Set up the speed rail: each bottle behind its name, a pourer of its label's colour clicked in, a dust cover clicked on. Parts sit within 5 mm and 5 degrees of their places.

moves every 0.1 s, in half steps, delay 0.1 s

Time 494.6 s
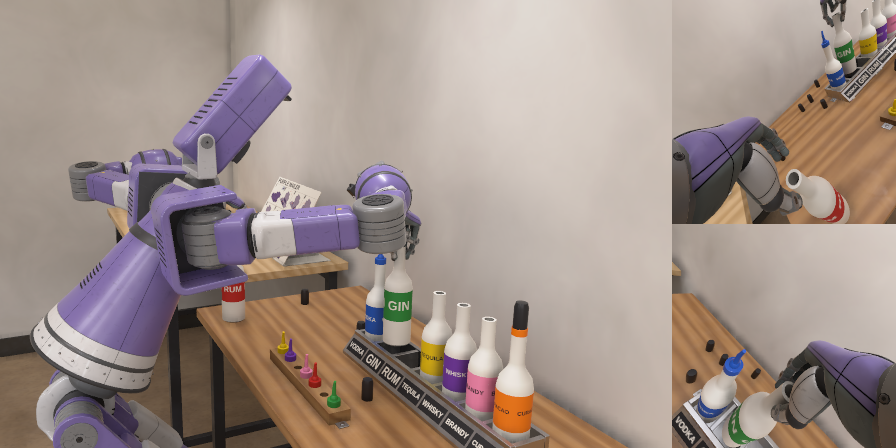C513 R543602615500600500575500566019t515527624i523562626m505562626r490543555e523563523 L426609694500600500402500481051t515486625i523421625m507420626r490460566e338566655

R499522502 L499552502t500496500i500505500m500506500e498508499
R500520500 L500546500t500496500i500505500m500506500e498506499
R500516500 L500530500t500496500i500505500m500506500e498504499
R500512500 L498516499t500495500i500505500m500506500e500502500
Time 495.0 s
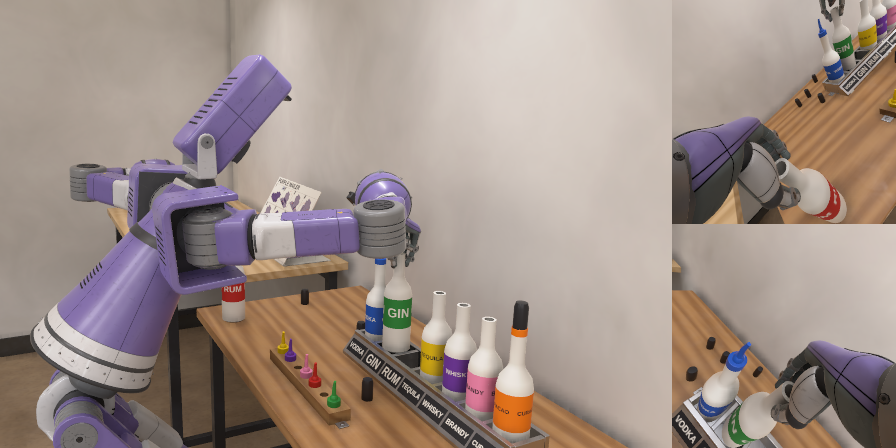C513 R543608615500600500575500566019t515527624i523562626m505562626r490543555e523566523 L426620694500600500402500481038t515481625i523428625m507428626r490460566e338567655

R500502500 Lt500495500i500505500m500506500e500502500
Lt500495500i500505500m500506500
Lt500495500i500505500m500506500
Lt500494500i500505500m500501500
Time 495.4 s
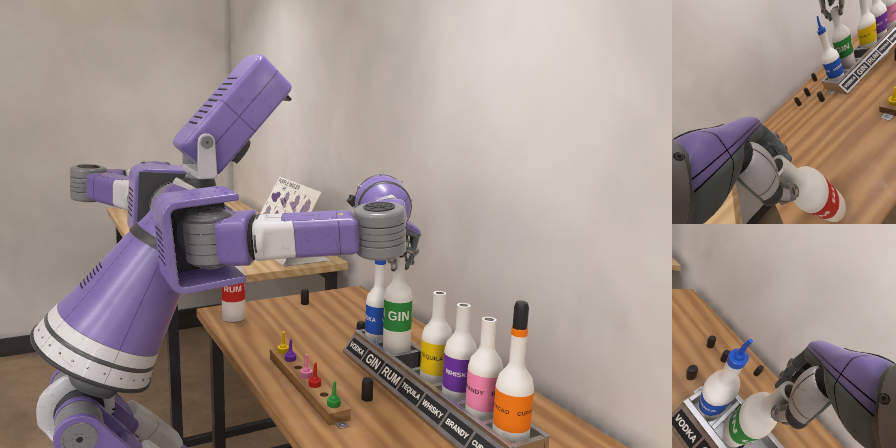C513 R543609615500600500575500566019t515527624i523562626m505562626r490543555e523566523 L426620694500600500402500481027t515475625i523433626m507434626r490460566e338568655

Lt500494500i500505500
R498506499 Lt500498499i500501500m500502499
R498524499 L500500500t500492497i499505498m499508497r500500499
R500536500 Lt501485495i499508497m499511496r500500497
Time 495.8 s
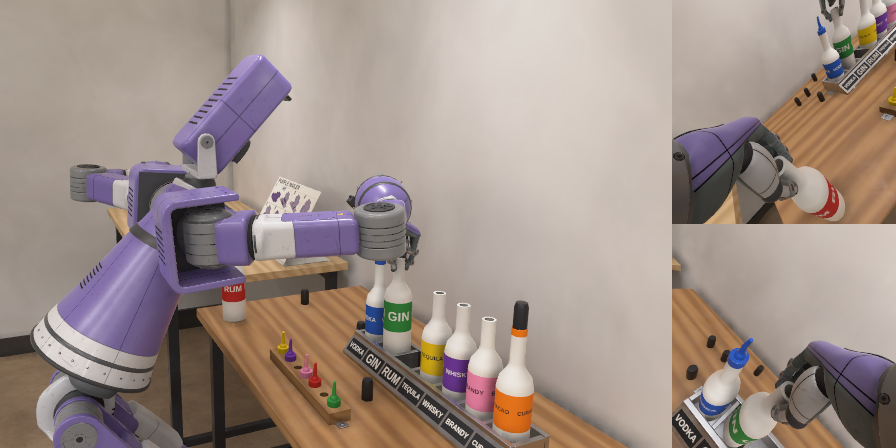C513 R543610615500600500575500566019t515527624i523562626m505562626r490543555e523566523 L426620694500600500402500481023t515473625i524435626m507435626r490460566e338568655

R500540500 Lm500509497
R500534500 Lt501484496r500500497
R500526500 Lr500500497
R500516500
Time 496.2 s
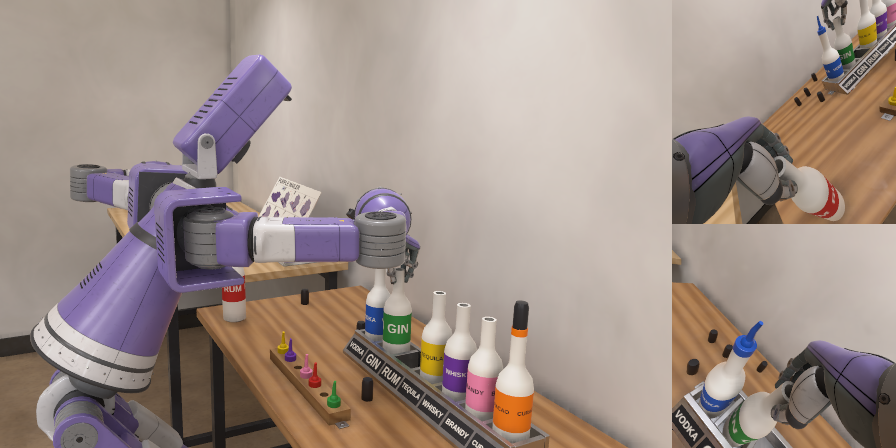C513 R543618615500600500575500566019t515527624i523562626m505562626r490543555e524571523 L426620694500600500402500481021t515472624i524437625m507437625r490460562e338568655

Lt501484496i499507498m499508497r500500497
R498500499 Lt501483495
Rt502520494i499490497 Lt502483495m499509497r500499497
Li498508498
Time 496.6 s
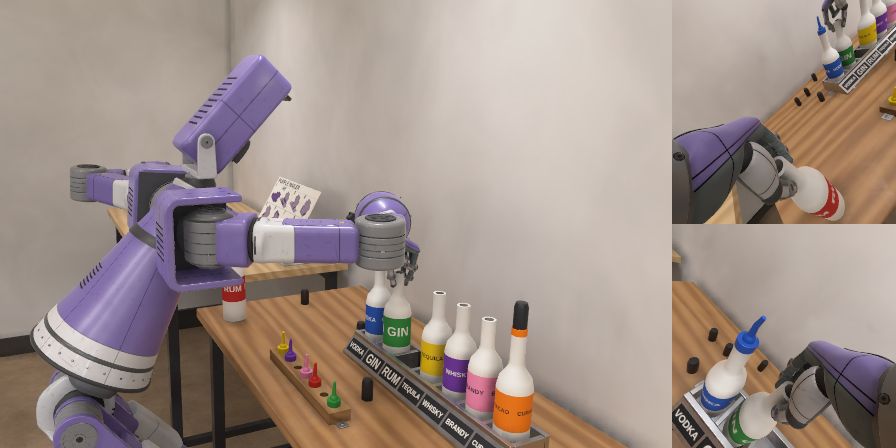C513 R543619615500600500575500566019t514527624i523562626m505562626r490543555e523571523 L426620694500600500402500481020t515472624i524437625m506437625r490460559e338568655

R500502500t501510498i499495499m500495498 L500494500t502482495r500499498
R500500500t499500500i499500500m500499500 L500484500m500509496r500499498
Rt500499500i499501500m500501500 L500476500t502481494i499510497m500510496
Rt500499500i500502500m500502500 L500468500t502480494r500499499
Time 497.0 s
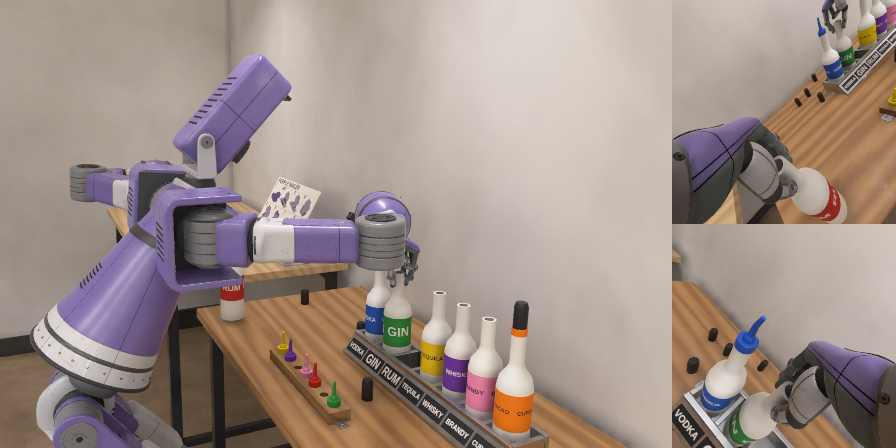C513 R543619615500600500575500566022t514525625i523563626m505563626r490543555e524571523 L426618694500600500402500481020t515472624i524436626m506437626r490458556e338567655

Rt500499500i500502500m500502500 L506464496
Rt500498500i500503500m500503500 L519470489r500499500
R500494500t501493499i500509499m500510499r500498504 L536478480
R500482500t501488500i500514500m501517499r500497506 L553482474
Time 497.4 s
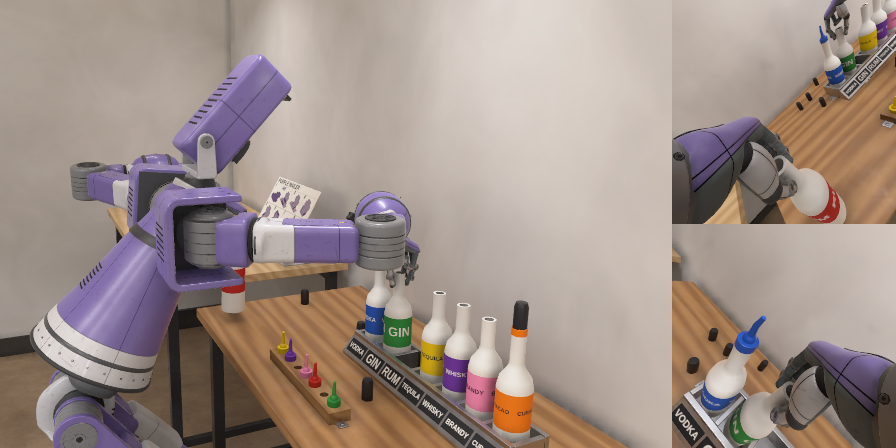C513 R543619615500600500575500566027t514524625i523566626m505566626r490543555e524571523 L428613693500600500402500481020t515471624i524436626m506437626r490457556e338566656

R500470500i500513500m501516499r500498508 L568484464e534496543
R501464498t500494500m501508500e500476500 L582482455e548502557
R502462492m500501500r500500504 L592482449e563506566
R505464480m500498500 L596480449
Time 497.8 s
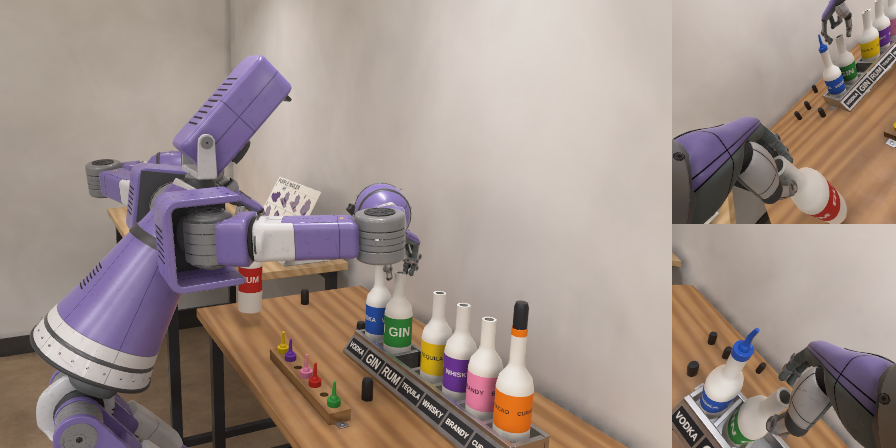C513 R543613615500600500575500566053t515513624i523580626m506582625r490541564e523569523 L444609685500600500402500481020t515471624i524436625m506437626r490457556e345566665

R507472463r500500502 L595482446
R510476447500502500500 L592480444500502500500
R513478428500504500500 L588484438500504500500
R516476412500504500500 L583486434501506498500
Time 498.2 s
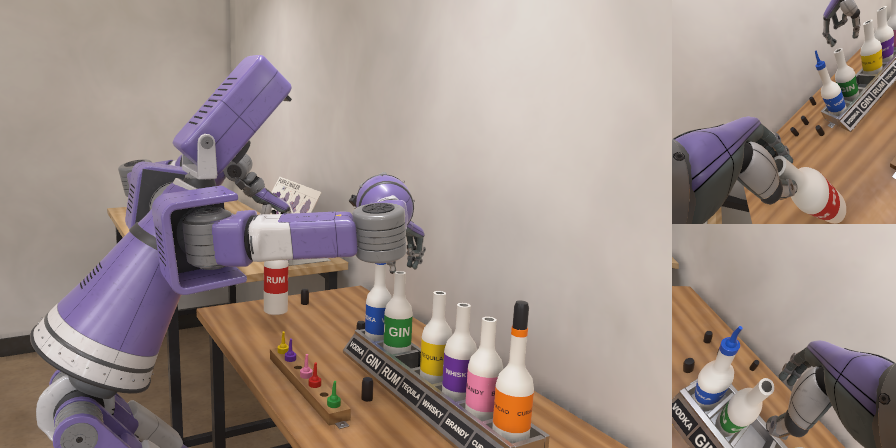C513 R545606604500600500576500565052t515513624i523580626m506581625r490541566e522565513 L465606672499600500402499482020t515472624i524436625m506437626r490457556e369569683

R516472403499504502500 L578488427501506498500
R518472400499504502500 L574488420500508500500
R519474402500504500500 L569490418500510500500e617508524
R519474401500504500500 L566492414500510500500
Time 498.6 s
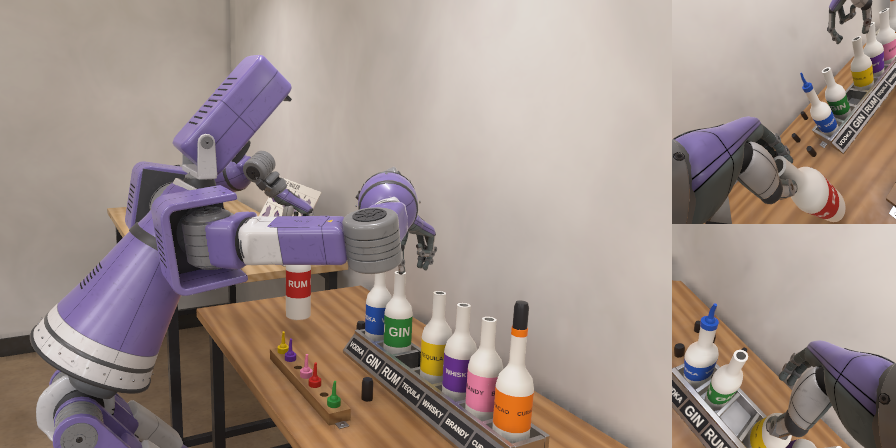C513 R549601584500600500578500563052t515513624i523580626m506581625r490541566e517565495 L481604656500600500401500488020t515471624i524436625m506437626r490457556e393572690

R518470400500504500500 L565492412501510498500
R518472400499504502500 L565492412499510497500
R518474404499504502500 L564492413500510500500
R519472401499504502500 L565492412500512500500e619498475
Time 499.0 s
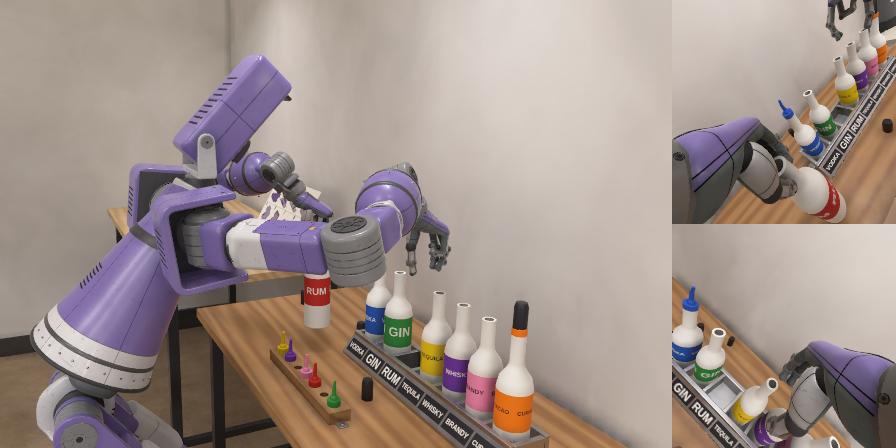C513 R552595566500600500580500561052t515513624i523580626m506581625r490541566e510565483 L493603640500600500400500494020t515471624i524436625m506437626r490457556e412573690

R518472400500504500500 L565492412500512500500e612490466
R517472401500504500500 L564492413500510500500e608492457
R515474409498504499500 L564492413498510499500t503481494i498511496e599494452
R515480423 L564492413499510497500e590490448
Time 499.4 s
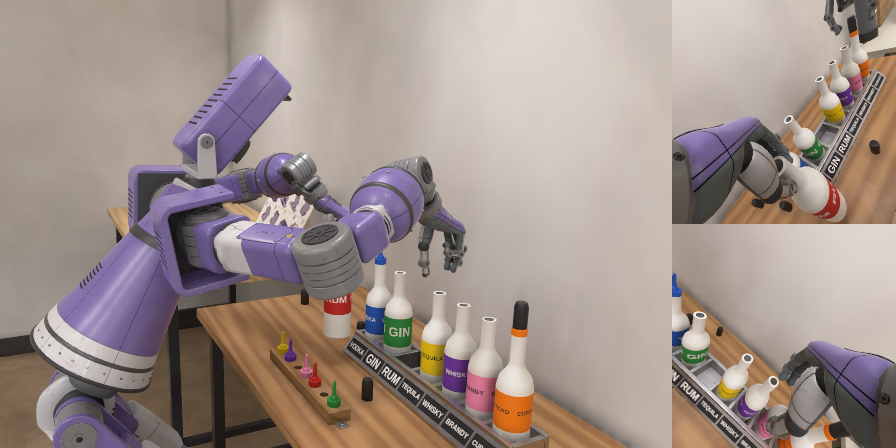C513 R556589542500600500581500558052t515513624i523580626m506581625r490541566e499566469 L509602619499600500400499503020t515472624i524437625m506437626r490457556e442572680

R512484439500502500500 L564492413501512498500
R509486453 L567494413501512498500
R505492471500502500500 L568494424498508499500
R501496489 L573494438498506499500
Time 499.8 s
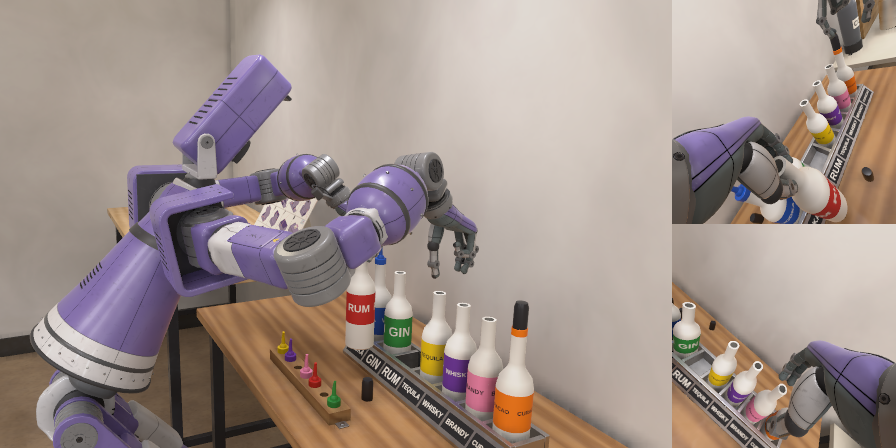C513 R558586532500600500582500557052t515513624i523580626m506581625r490541566e494566465 L523601601500600500401500510020t516472624i524437625m506437626r490457556e460571667

L582496455
L591498469501500498500
L589500486501496498500
L582500500499494497500e529492454
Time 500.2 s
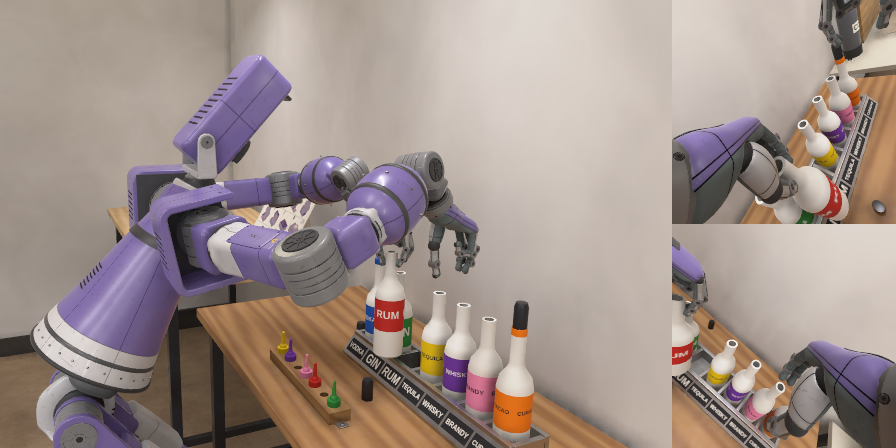C513 R558586532500600500582500557052t515513624i523580626m506581625r490541566e494566465 L538601594499600500401499511020t516472624i524437625m506437626r490457556e468570657

L567500508499494497500e518494467
L548498510499496497500e515494474
L532498507e507498486
L513498504501498498500
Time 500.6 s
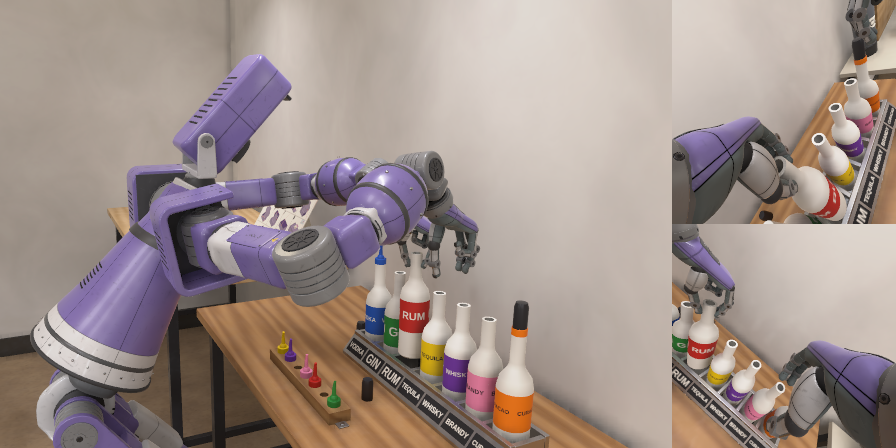C513 R558586532500600500582500557052t515513624i523580626m506581625r490541566e494566465 L551601595500600500400500508020t516472624i524437625m506437626r490457556e473569648

hold
hold
hold
L499506502
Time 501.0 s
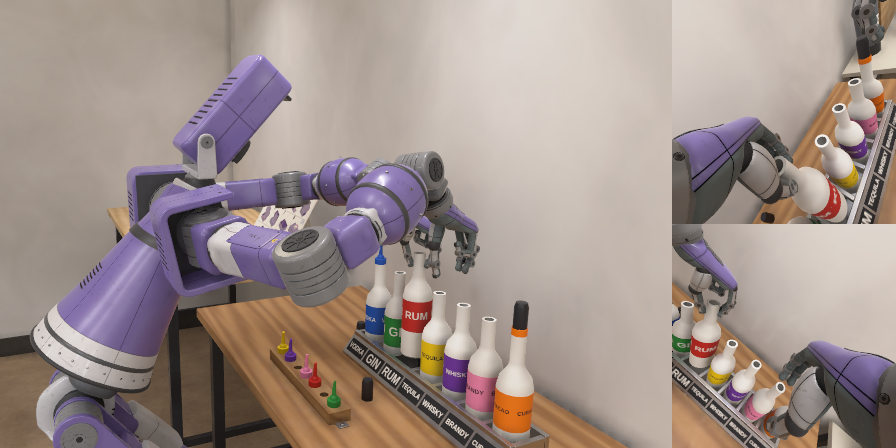C513 R558586532500600500582500557052t515513624i523580626m506581625r490541566e494566465 L552601595500600500400500507020t516472624i524437625m506437626r490457556e473569647

L498516504
L498522504
L499522502t501480494
L500522500
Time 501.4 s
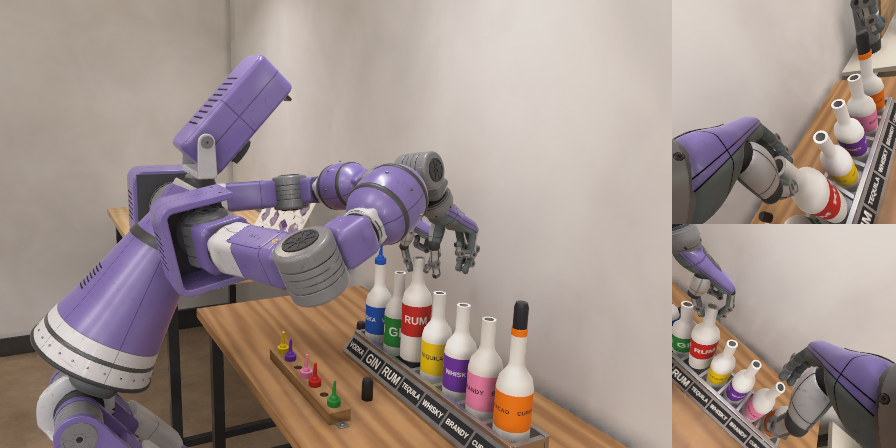C513 R558586532500600500582500557052t515513624i523580626m506581625r490541566e494566465 L552605596501600500400501507020t516472624i524437625m506437626r490457556e473571648

L500520500
L500510500
hold
hold
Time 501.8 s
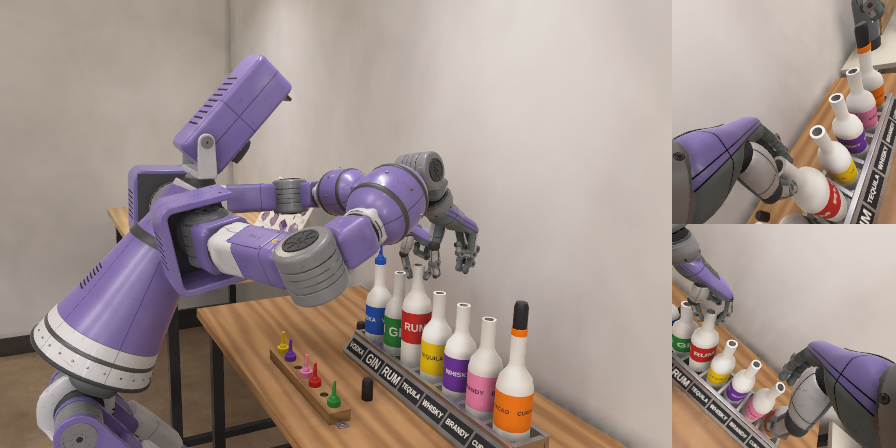C513 R558586532500600500582500557052t515513624i523580626m506581625r490541566e494566465 L552609596500600500400500507020t515472624i524437625m506437626r490457556e473573648

L500514500499500502500
L500532500
L498542499
L497536501
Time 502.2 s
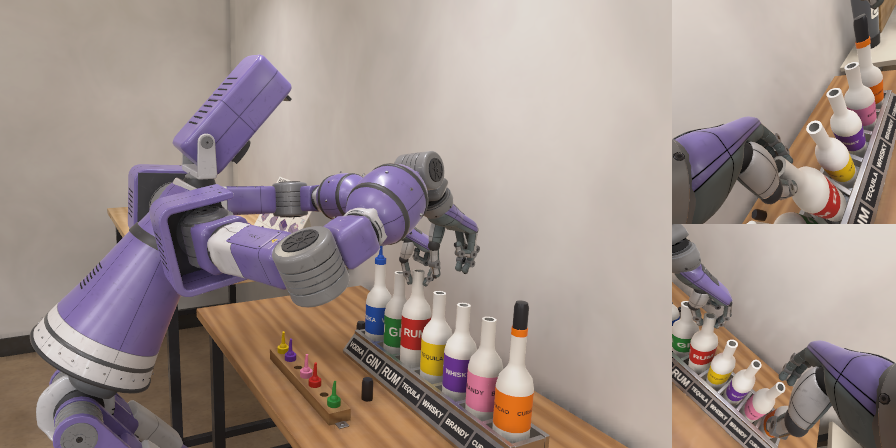C513 R558586532500600500582500557052t515513624i523580626m506581625r490541566e494566465 L552613596500600500400500507020t515472624i524437625m506437626r490457556e473575648

L499530502
L500520500e499506502
Le499500502
hold
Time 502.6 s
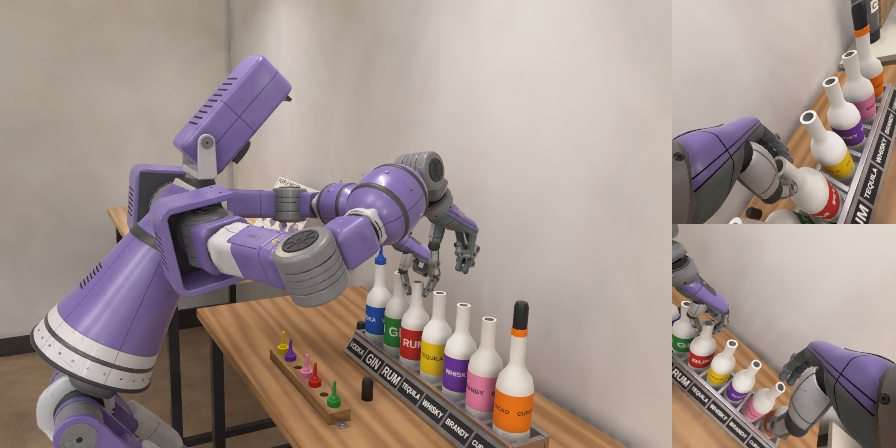C513 R558586532500600500582500557052t515513624i523580626m506581625r490541566e494567465 L552619596500600500400500507020t515472624i524437625m506437626r490457556e472579649

L500498500
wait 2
L500502500
L500504500
hold
L500504500
hold
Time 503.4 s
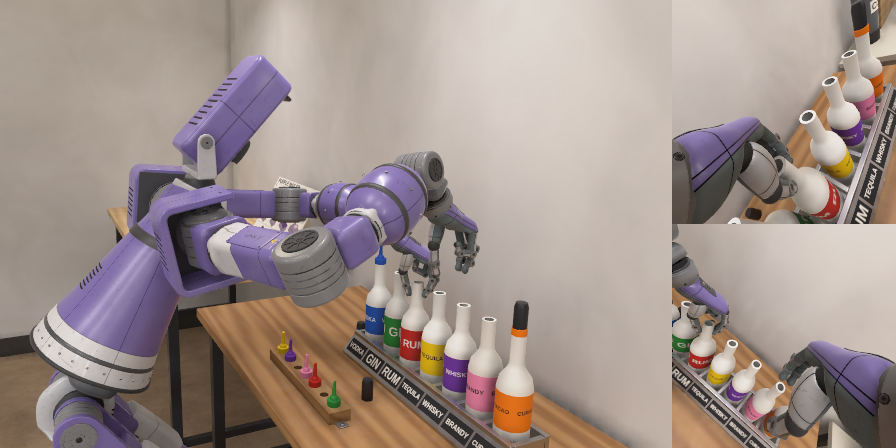C513 R558586532500600500582500557052t515513624i523580626m506581625r490541566e494567465 L552619596500600500400500507020t515472624i524437625m506437626r490457556e472579649

hold
R493508510500502500500t500498500i500502500m500502500 Lt502485496i498508498m500508497
R482516523 Lt501495499i499503499m500503499
R471526537499504502500t500499500 Lt500501500i500499500m500499500
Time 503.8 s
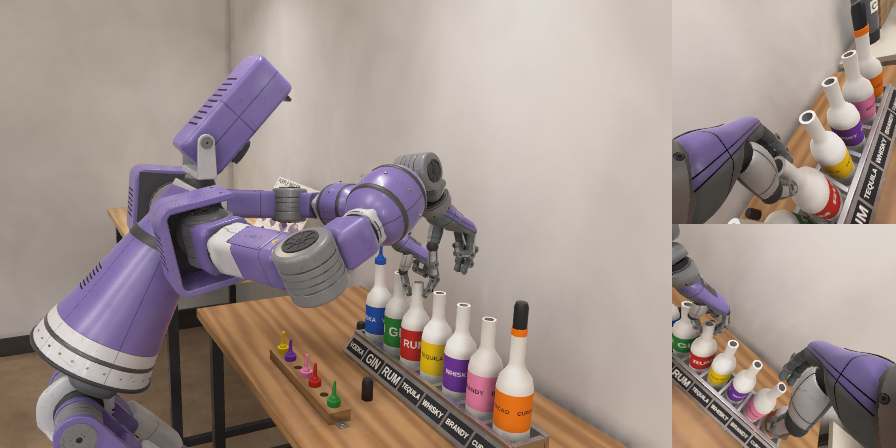C513 R557587533500600500583500556054t515512624i523581626m506581625r490541566e494567465 L552619596500600500400500507020t516472625i524437625m506437626r490457556e472579649

R460532550499506502500 Lt500501500i500499500
R450542562500508500500e508498511 Lt500501500i500498500m500498500
R441548571500510500500e515496514 L499500502t500502500i500498500m500497500
R438550577500510500500e526496524 L499490502t500505500i500494500m500493500r500501502
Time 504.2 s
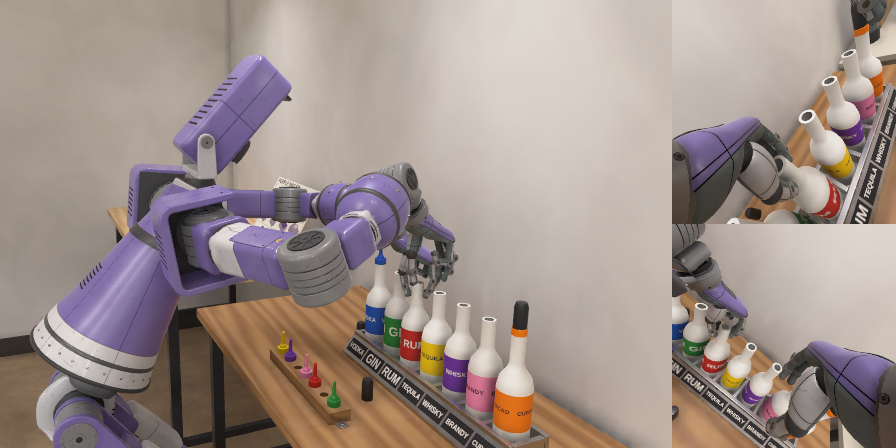C513 R548595544500600500585500552055t515511624i523582626m506582625r490541566e496567466 L552620596500600500400500507025t516474625i524434625m506435626r490457556e472579649

R437554578500510500500 L500478500t499510500i500488500m500488500r500501505
R437554578502510501500 L500464500t500511500i500484500m500487500r500503506
R436554578502510501500 L499456502i500490500r500502506
R436552578500510500500 L493458510500498500500i500497500r500501505
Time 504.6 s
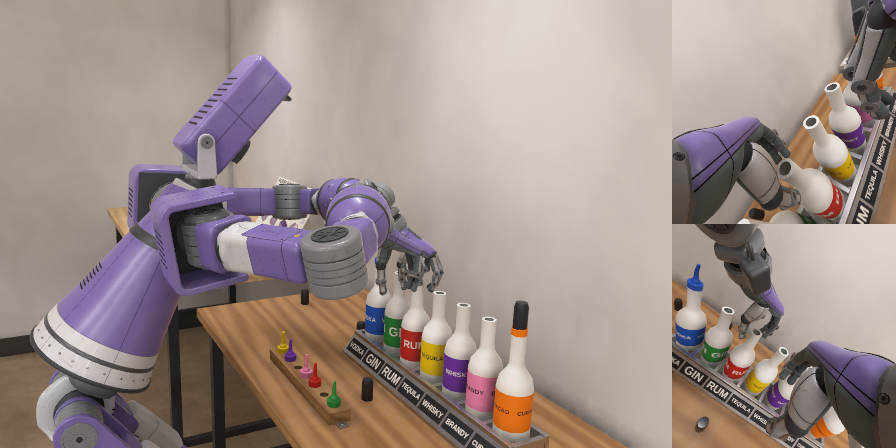C513 R533608563500600500589500545055t515511624i523582626m506582625r490541566e506567476 L552613596500600500400500507051t515486625i524419625m506421626r490460562e472576649

R438552577500510500500 L483464521t500501500
R436552576502510501500e556510592 L472466535500496500500r500500502
R435552573500510500500 L463468549500494500500e469480550
R431554569500510500500 L452464561500494500500
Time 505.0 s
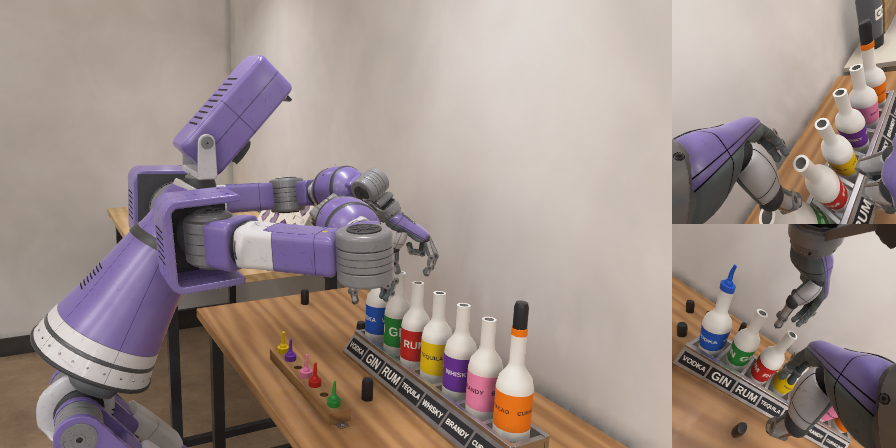C513 R521617577500600500592500539055t515511624i523582626m506582625r490541566e515569490 L548607601500600500400500505052t515487625i524419625m506420626r490460566e470573653

R427558567500510500500 L444456570500494500500
R426558562500512500500 L439460575500492500500
R423558558502512501500e513532629 L438462577499492502500
R421558553502512501500e503506631 L439468579499494502500
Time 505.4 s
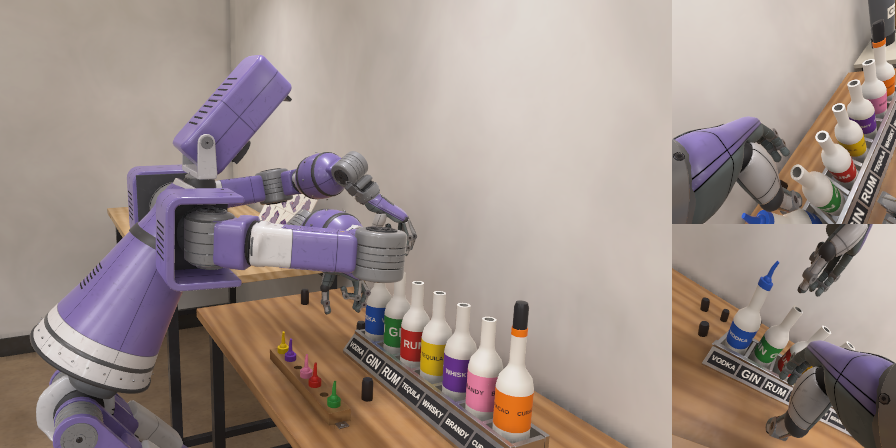C513 R504631592500600500595500531055t515511624i523582626m506582625r490541566e523577522 L534597618501600500400501499052t515487625i524420625m506420626r490460566e457569669

R419558552500510500500e489494641 L438470581499494502500
R417558551500510500500e476488644 L437476583502492501500
R418558549500510500500e466502635 L437482585502492501500
R429552541500508500500e462524606 L437488585499494502500
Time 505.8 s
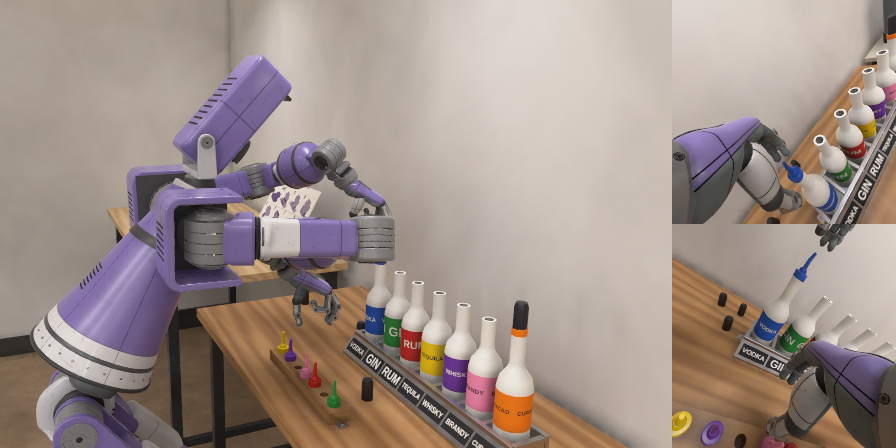C513 R489642601500600500597500524055t515511624i523582626m506582625r490541566e521576545 L523593633501600500400501494052t515487625i524420625m506420626r490460566e446568678

R439542535499506502500 L437488585499494502500
R454532526499504502500 L437488585500492500500
R469522518e477514538 L437488583500492500500
R484512510502502501500e487500523 L437488585501492503500
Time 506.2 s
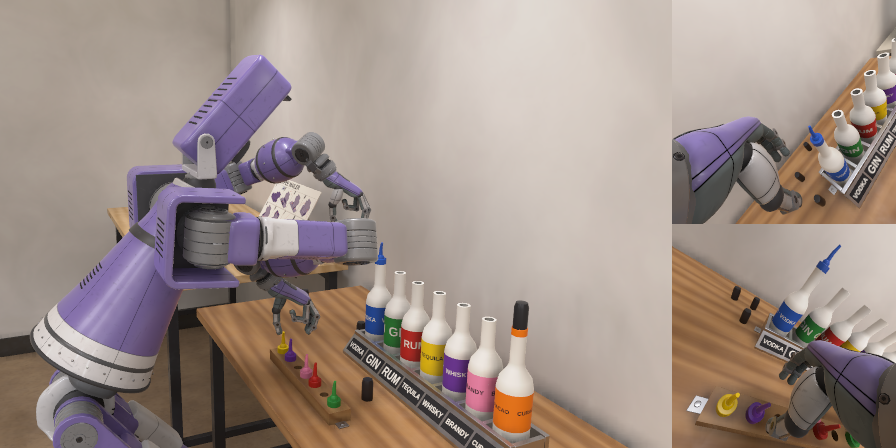C513 R477650608500600500598500520055t515511624i523582626m506582625r490541566e512582565 L508590653501600500401501489052t515487625i524420625m506420626r490460566e424569688

R494504504 L436490587501492503500
R500500500500500500500 L438492586500492500500e410494512
L439492584500492500500e412494506
L444492573500492500500e430502502
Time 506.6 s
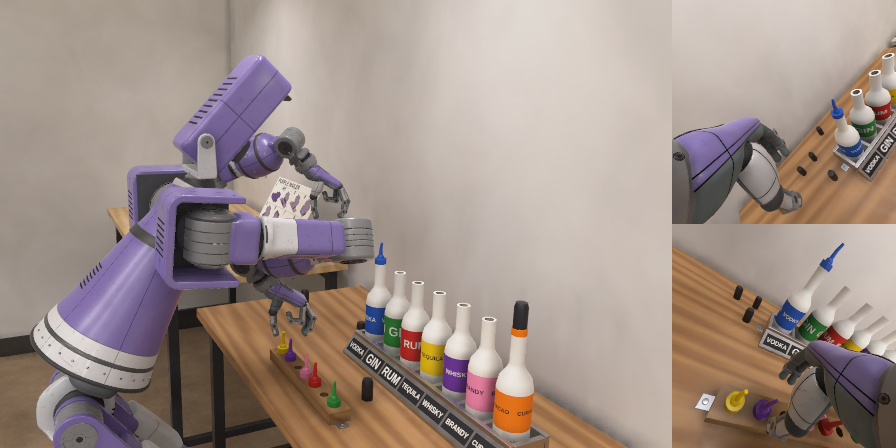C513 R476651609500600500598500520055t515511624i523582626m506582625r490541566e512582566 L495588671501600500401501483052t515487625i524420625m506420626r490460566e405568691

L455494560499494502500e445502500
L467496546499494502500
L477496533502496501500
L488500516
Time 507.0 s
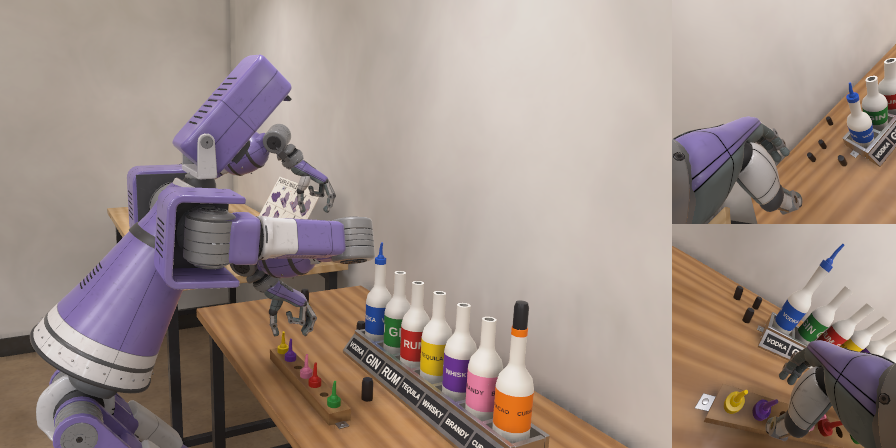C513 R476651609500600500598500520055t515511624i523582626m506582625r490541566e512582566 L487587681500600500402500479052t515487625i524420625m506420626r490460566e396569690

hold
L500500500
hold
R500502500t500503500i500498500m500497500
R500512500t500506500i500496500m500495500
R500526500i500495500
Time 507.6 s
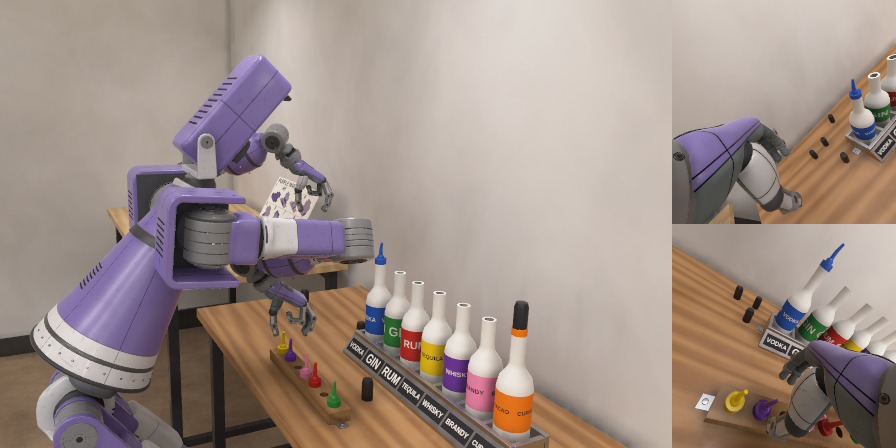C513 R476651609500600500598500520055t515512624i523582626m506582625r490541566e512582566 L486587682500600500402500479052t515487625i524420625m506420626r490460566e395569690

R499542502t500504500i500495500m500495500 L500500500
R499554502t500504500i500494500m500495500
R500554500i500494500m500495500
R500546500t500504500i500494500m500495500
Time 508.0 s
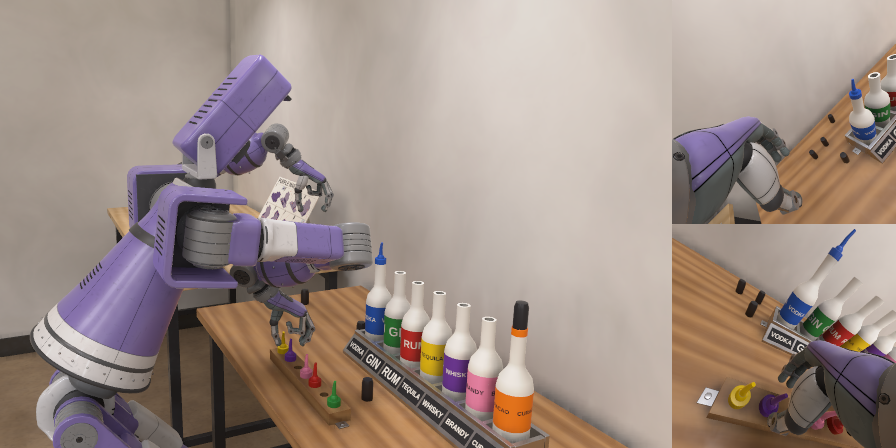C513 R476659609500600500598500520042t515518624i523575626m506575625r490541566e511586566 L486587682500600500402500479052t515487625i524420625m506420626r490460566e395569690

R500532500t500504500i500494500m500495500
R500520500t500504500i500494500m500495500
R500510500t500504500i500494500m500495500
Rt500504500i500494500m500495500
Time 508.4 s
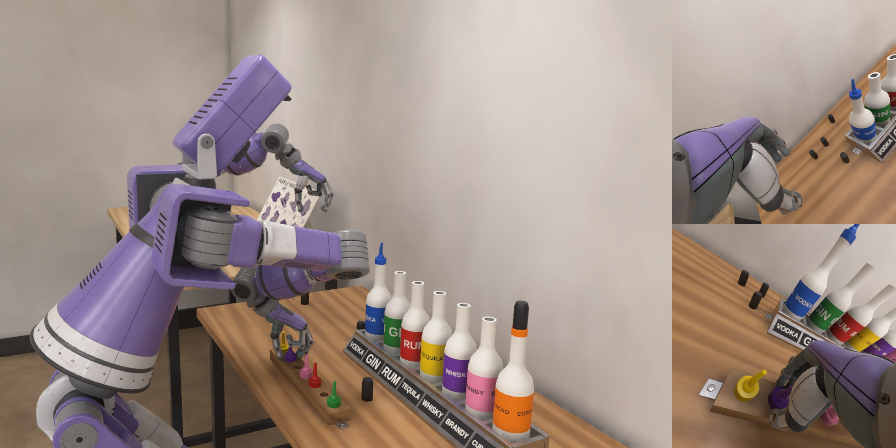C513 R476666609500600500598500520031t515522624i523568626m506569625r490541566e509590567 L486587682500600500402500479052t515487625i524420625m506420626r490460566e395569690

Rt500504500i500494500m500495500
Rt500499500i500498499m500495500
Rt500502500i500497499m500499500
Rt501512497i499492498m500496498r500500499
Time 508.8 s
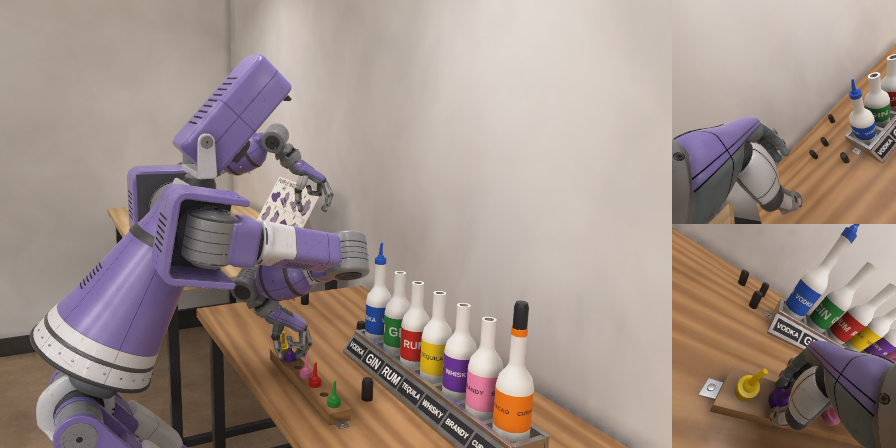C513 R476667609500600500598500520025t515524625i524564626m506564626r490541566e509590567 L486587682500600500402500479052t515487625i524420625m506420626r490460566e395569690

Rt502523493i498488496m500492496r500500497
Rt503528491i498485495m499488495
Rr500500497
Ri498484495r500500497
Rt503527491
